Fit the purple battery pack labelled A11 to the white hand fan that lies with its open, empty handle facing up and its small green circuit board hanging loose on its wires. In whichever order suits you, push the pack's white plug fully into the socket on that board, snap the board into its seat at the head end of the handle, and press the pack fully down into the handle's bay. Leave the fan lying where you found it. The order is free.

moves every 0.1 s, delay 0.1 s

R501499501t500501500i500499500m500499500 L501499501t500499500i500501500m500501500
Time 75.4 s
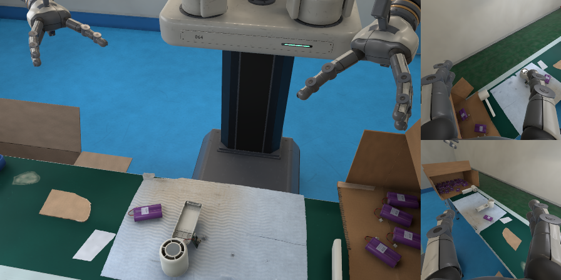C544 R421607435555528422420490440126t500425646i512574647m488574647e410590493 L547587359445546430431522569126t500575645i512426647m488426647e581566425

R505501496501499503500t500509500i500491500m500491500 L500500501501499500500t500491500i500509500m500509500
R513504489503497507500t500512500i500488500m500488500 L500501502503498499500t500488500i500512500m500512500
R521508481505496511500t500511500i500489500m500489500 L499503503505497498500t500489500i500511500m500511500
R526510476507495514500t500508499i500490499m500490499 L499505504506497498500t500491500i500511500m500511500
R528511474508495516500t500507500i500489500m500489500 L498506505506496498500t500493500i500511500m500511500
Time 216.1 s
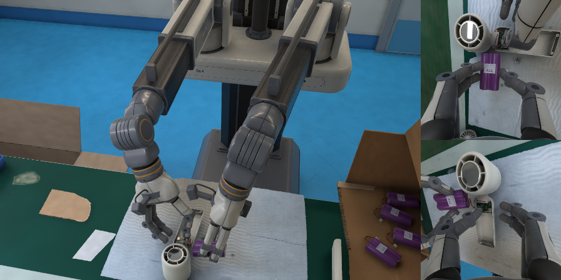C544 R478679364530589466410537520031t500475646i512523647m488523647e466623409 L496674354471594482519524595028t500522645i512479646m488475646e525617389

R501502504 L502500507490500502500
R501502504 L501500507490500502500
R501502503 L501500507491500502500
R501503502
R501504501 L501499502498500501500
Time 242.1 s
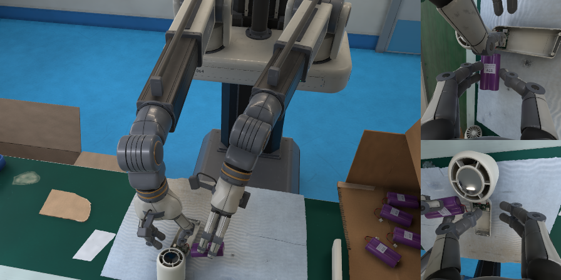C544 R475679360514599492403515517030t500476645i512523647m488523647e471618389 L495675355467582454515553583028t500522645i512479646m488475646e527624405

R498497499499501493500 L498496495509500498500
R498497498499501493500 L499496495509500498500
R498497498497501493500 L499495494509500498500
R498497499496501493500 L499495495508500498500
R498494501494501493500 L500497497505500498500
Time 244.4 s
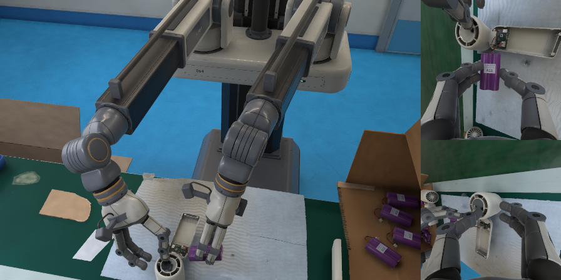C544 R468673346543582464413549508030t500476645i512523647m488523647e450622393 L494673352472591471518535592028t500522645i512479646m488475646e523618392

R500503500 L500498503501495500500
L499498505502491500500
R501501501 L499498507503488500500
L499498507503486500500
L498497508503485499500
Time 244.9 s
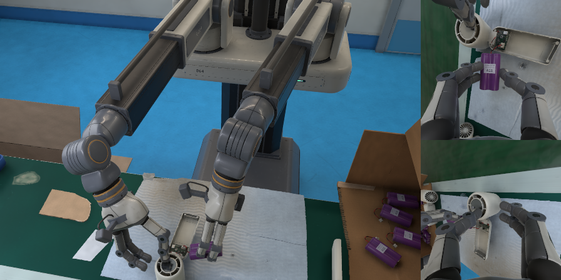C544 R468674346544582464413549508030t500475645i512523647m488523647e450623393 L494673353475592470507532594028t500522645i512479646m488475646e521617393

L498497508503485499500
L499497508503485500500
L499498508503485500500
L498498509502485502500
Rt500501500 L498498510501486505500
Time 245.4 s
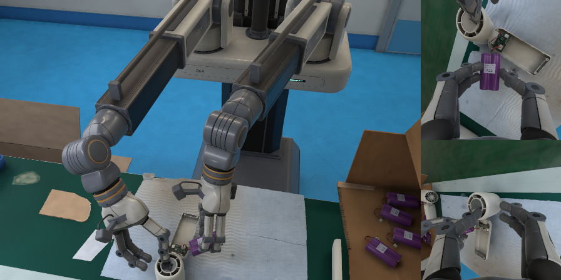C544 R468674346544582464414550508030t500475645i512523647m488523647e450623393 L493673357485594470478527594028t500522645i512479646m488475646e516616397

L499499511500486506500
L499499511500486506500
L498499510500486505500
L497499509499486505500
L496499509498485505500
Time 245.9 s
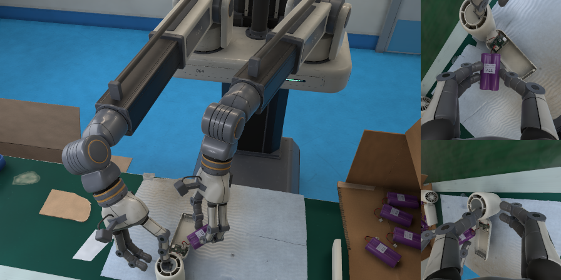C544 R468674346544582464414550508030t500475645i512523647m488523647e450623393 L492673362484593466452523585028t500522645i512479646m488475646e516617404

Rt500502500 L495499509497485504500
L495500508497486503500
L494500508497486503500
L494500508498485503500
L493500507498485503500
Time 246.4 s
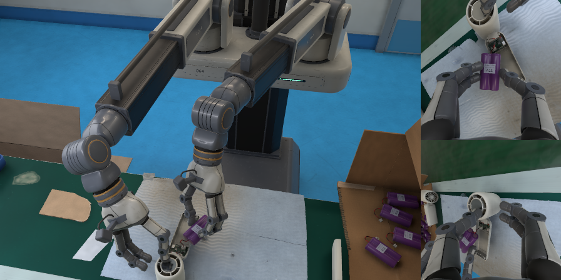C544 R468674346544582464414550508030t500476646i512523647m488523647e450623393 L490673366488590458430522568028t500522645i512479646m488475646e512619412

L493500505498485502500
L491499505499485500500
L490499505500485500500
L491499504500485500500
L492499503500486500500
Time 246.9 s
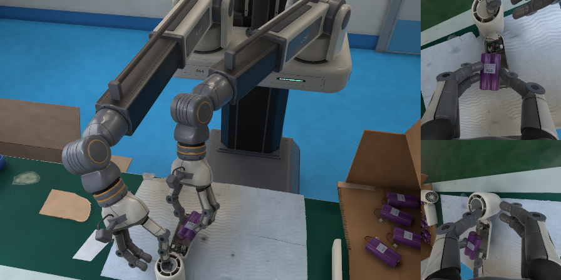C544 R468674346544582464414550508030t500476646i512523647m488523647e450623393 L485674369498589454414522545028t500522645i512479646m488475646e504620416

L492499503500487500500
L493499503500490500500
L495499503500493500500
L498499502500496500500
hold
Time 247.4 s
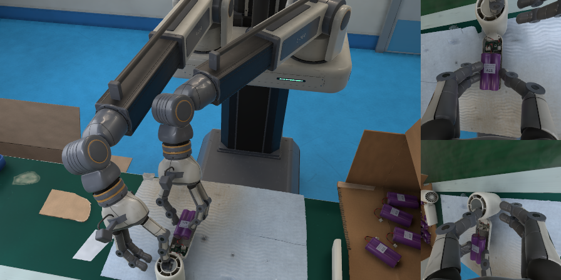C544 R468674346544582464414550508030t500476646i512523647m488523647e450623393 L482674370506589454407522529028t500522645i512479646m488475646e495620416

Rt500502500
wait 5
L500499500499500501500
L500499500498500502500
Rt500502499 L501500500
L501499500499500502500
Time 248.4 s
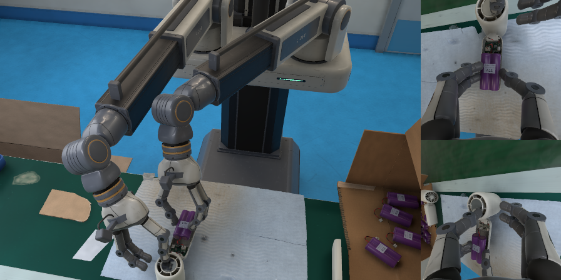C544 R468674346544582464414550508030t500476646i512523647m488523647e450623393 L482674370506588453406521528028t500522645i512479646m488475646e495620416

L501499500499500502500
L501499500498500502500
hold
L501500500499500501500
Rt500502500 L501501500499500502500
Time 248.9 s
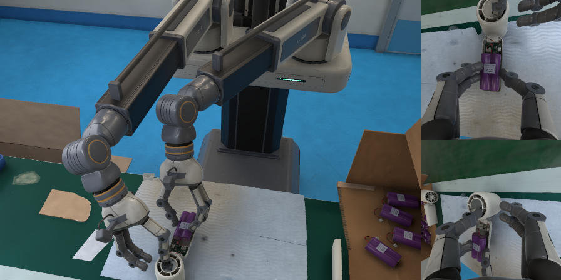C544 R468674346544582464414550508030t500476645i512523647m488523647e450623393 L482675369503587451406519527028t500522645i512479646m488475646e497621417

L501502501499500502500
L501502501499500501500
L500501501499500501500
hold
hold
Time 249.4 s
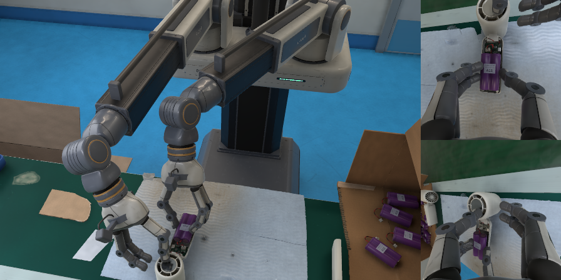C544 R468674346544582464414550508030t500476645i512523647m488523647e450623393 L482676369501587450405517527028t500522645i512479646m488475646e498623418

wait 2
Lt500494498i500502499m500507498
Lt500501500i500501500m500501500
Lt500502500i500498500m500499500
Lt500503500i500497500m500497500
Lt500507500i500492500m500494500
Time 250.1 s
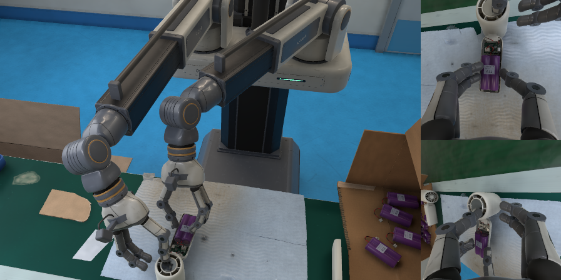C544 R468674346544582464414550508030t500476645i512523647m488523647e450623393 L482676369501587450405516527029t500523645i512479646m488475646e498623418

Lm500496500
Lm500499500
hold
Li500498500
Rt500503500 Li500499501m500500501
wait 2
R501500501
R501499502 L501498501500500501500
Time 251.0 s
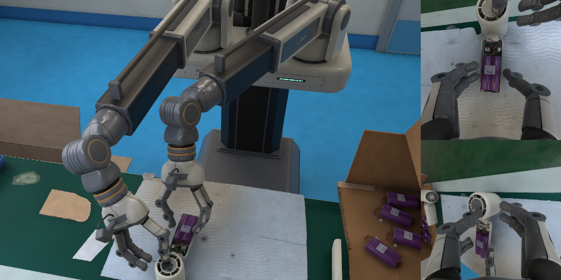C544 R468674346544582464414550508030t500476646i512523647m488523647e450623393 L482676369501587450405516527042t500530645i512471647m488470647e498623418

R501499503 L502498501501500502500
R501498505 L502497501501500503500
R502498506 L502498501501499503500
R502498506t500501499 L502498502501499503500
R502498505 L502498502501500502500
